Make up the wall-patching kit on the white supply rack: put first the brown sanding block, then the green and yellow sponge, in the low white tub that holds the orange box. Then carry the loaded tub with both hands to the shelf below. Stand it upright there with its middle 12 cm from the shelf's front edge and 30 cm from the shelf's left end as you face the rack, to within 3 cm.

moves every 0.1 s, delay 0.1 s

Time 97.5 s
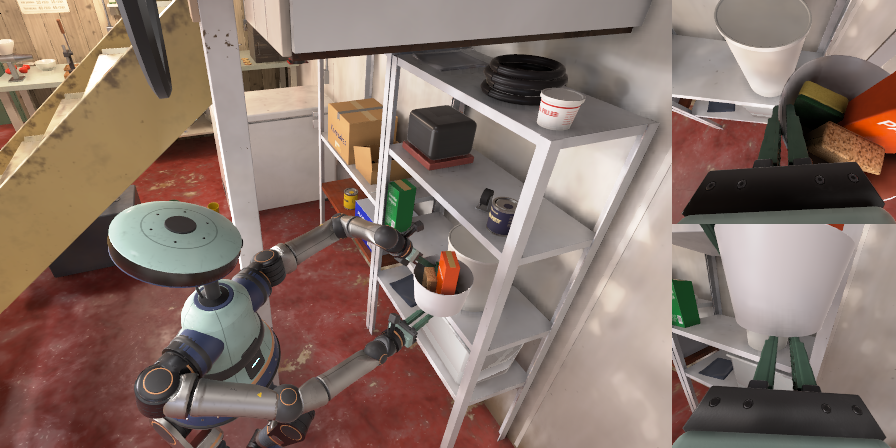C537 R579741468576497565566501424015e476737387 L581724496567569527549487414006e509713536

R499517502e500520500 L500522499e501521499
R498519502e500521500 L500524499e501522499
R498518502e500520500 L500522499e501521499
R499516502e500519501 L500521499e501520499
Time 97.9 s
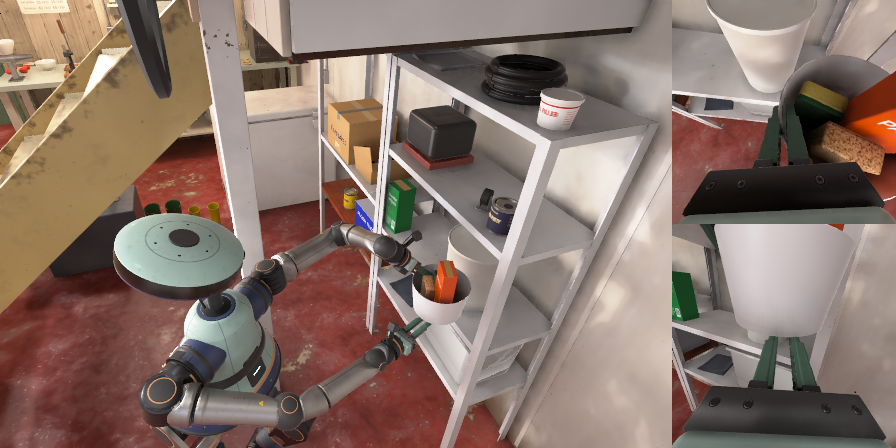C537 R579751468575497566566501425016e476746387 L581733496567569527549487414006e509722536

R499515502e500519501 L500520499e501520499
R499517502e500519501 L501521499e500520499
R498518503e500520501 L500523499e500521499
R498518503e500520501 L500523499e500521500
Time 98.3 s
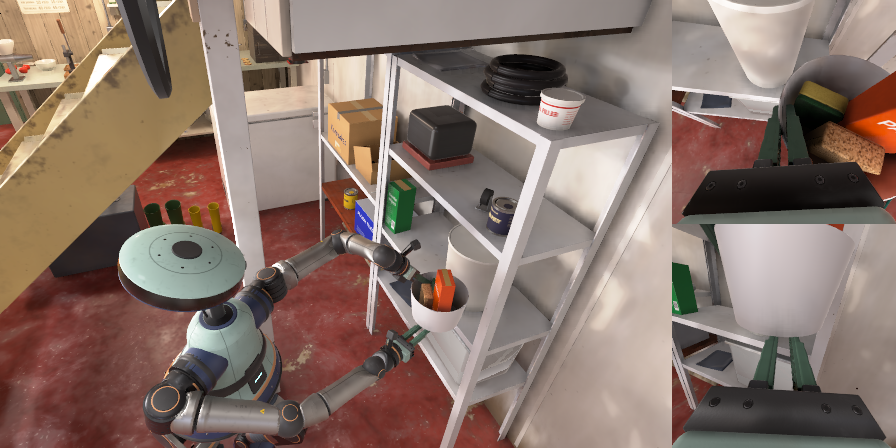C537 R579759468575497566566501424016e476755387 L581742496567569527549487414006e509730536

R498516502e500519500 L500520499e501520499
R499516502e500518501 L500520499e501519499
R499515502e500517501 L500520500e500519499
R498516503e500518501 L500520500e500519500
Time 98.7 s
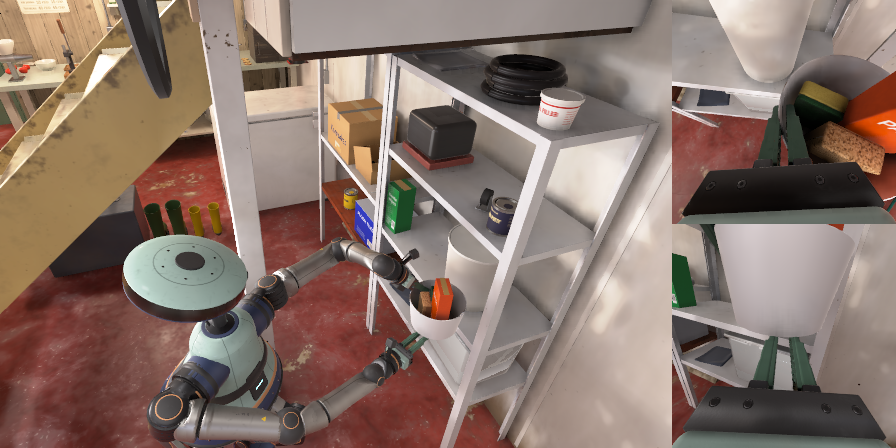C537 R579768468575497566566501424015e476764387 L581750496567569528549487414006e509739536

R499514502e500517500 L500519499e500518499
R499517502e500519500 L500521499e501520499
R499517502e500520500 L501522499e501522499
R499518502e500521501 L501523499e501522499
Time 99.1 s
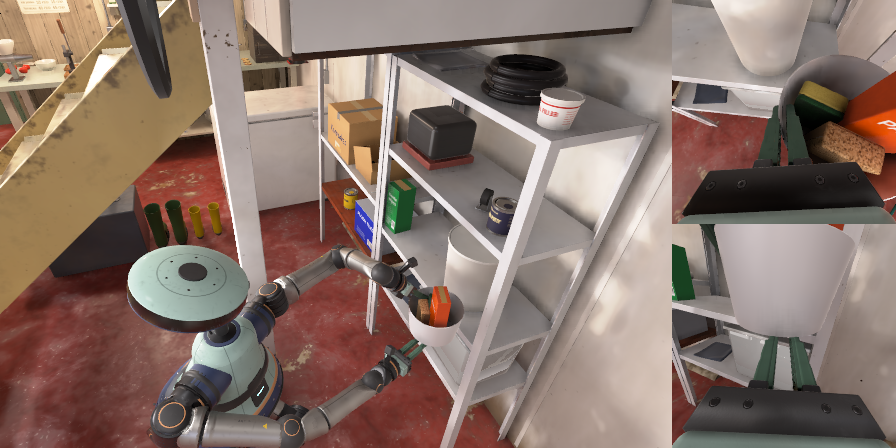C537 R579775468575497566566501425015e476772387 L580758496567569527549487414006e509748536

R498518503e500520501 L500522500e500521500
R498517503e500520500 L500521500e500521499
R498513503e500520499 L500518500e501520498
R499509502e500516499 L500514499e502517498
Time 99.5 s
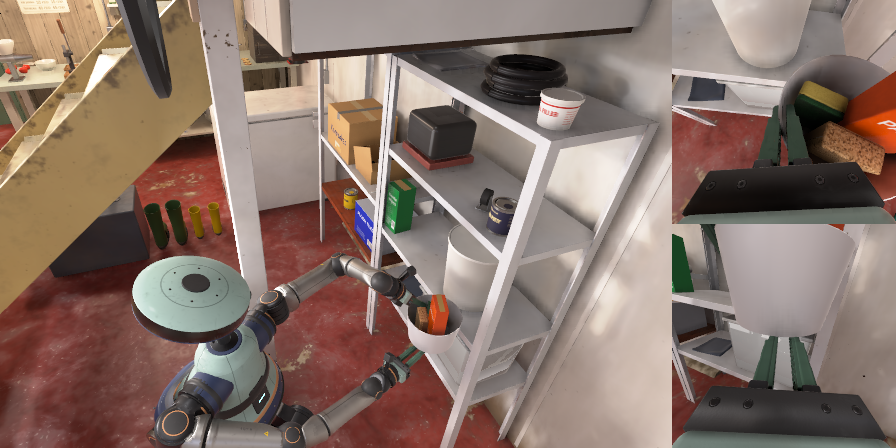C537 R579784468575497566566501425016e476781387 L581767496567569527549487414006e509757536

R499506502e500510500 L500511499e502512498
R499503502e500505500 L500507499e502506500
L500505499
hold
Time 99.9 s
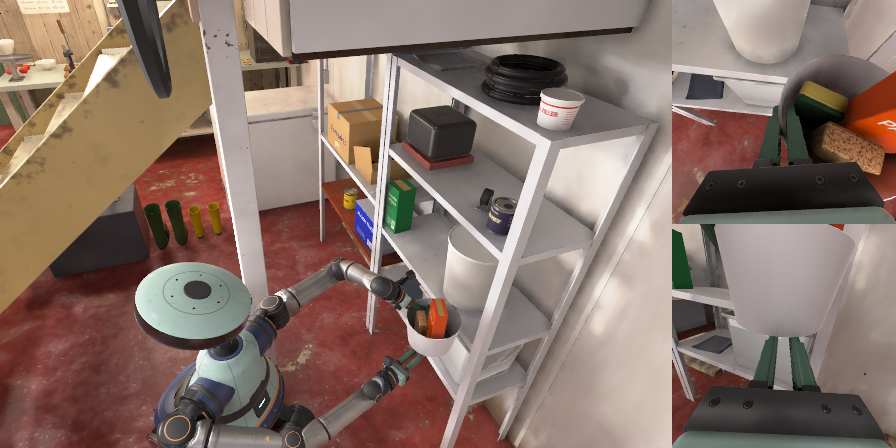C537 R579789468575497566566501425016e476787387 L581772496567569527549487414006e509762535

hold
hold
R499499502 L506503503
R500500501 L512504508
R501500500 L515504512502499499500
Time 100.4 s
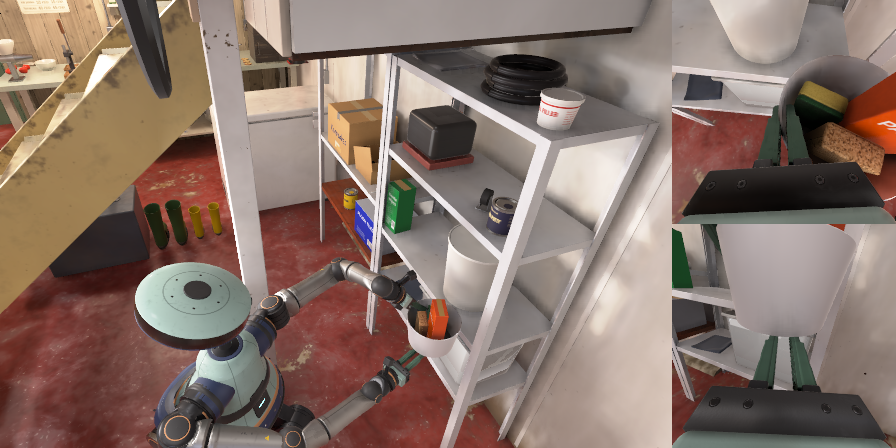C537 R579789468575497566566501425015e476787387 L582772496567570526547487413006e509762535

R502500498 L516503513
R501501498 L517503514
R500502498 L518502515
R500503498 L518501515
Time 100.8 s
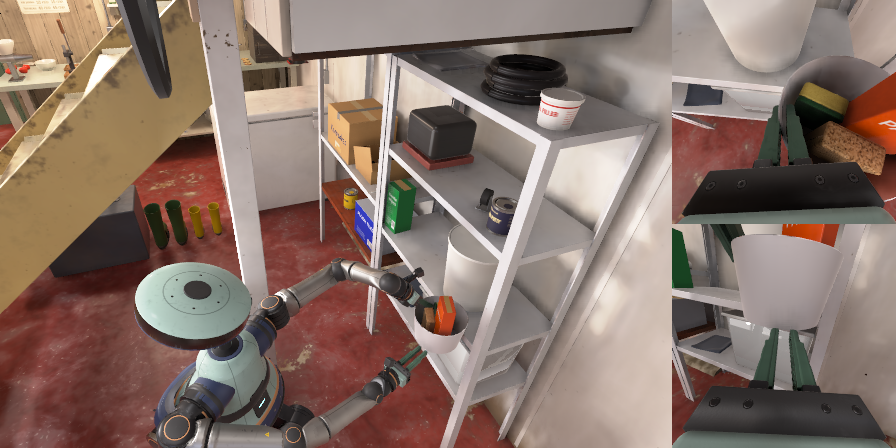C537 R579790468575496566566500425015e476785388 L589774502566570528549489413007e509763536

R500504498 L516498512
R499505498 L513500513
R497507496 L510503514
R495507495 L506506513
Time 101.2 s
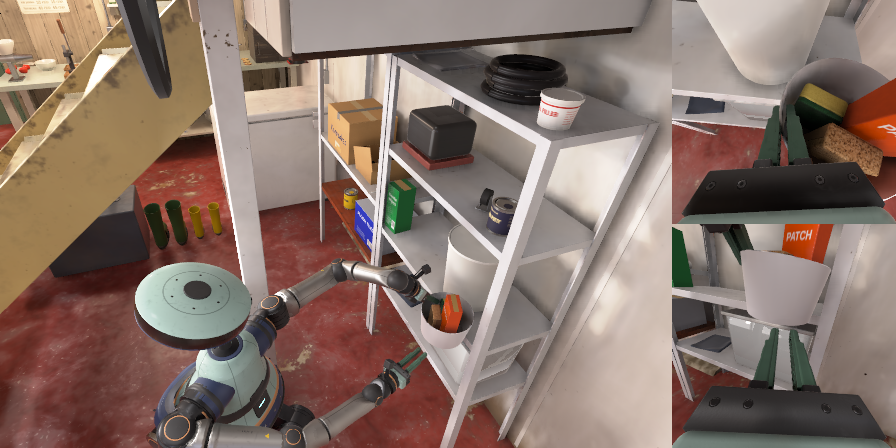C537 R579791468575496566566500425015e476786387 L595774507567569529548489413007e509764535

R495505495 L502508510500499500500
R497503498 L500506507
hold
hold
